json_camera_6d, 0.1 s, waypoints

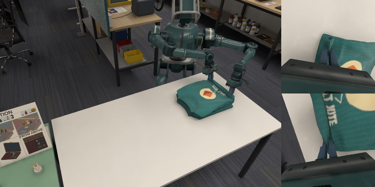R 559 -109 1629, 27 81 51, -89 42 -19, 8. L 649 11 1486, -10 89 44, -89 12 -45, 7. Base. Camera 1084, -1 -75 -66
{"right": {"position": [0.559, -0.109, 1.629], "rotation": [0.372, 0.402, -0.837, -0.887, 0.418, -0.194], "gripper": 0.008}, "left": {"position": [0.649, 0.011, 1.486], "rotation": [0.452, 0.433, -0.780, -0.887, 0.123, -0.446], "gripper": 0.007}, "base": [0.000, 0.000, 0.000]}

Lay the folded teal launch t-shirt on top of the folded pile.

{"right": {"position": [0.561, -0.109, 1.629], "rotation": [0.375, 0.406, -0.834, -0.888, 0.415, -0.197], "gripper": 0.018}, "left": {"position": [0.651, 0.011, 1.486], "rotation": [0.452, 0.435, -0.779, -0.887, 0.125, -0.445], "gripper": 0.014}, "base": [0.000, 0.000, 0.000]}
